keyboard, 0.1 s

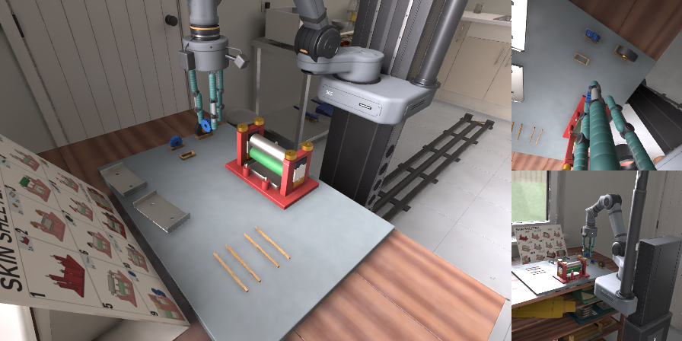R -107 336 672, 0 100 0, -37 0 93, 39. Base. Camera 467, 2 60 80, 100 -3 0

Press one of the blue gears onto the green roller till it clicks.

> d5 w3 q8 x11
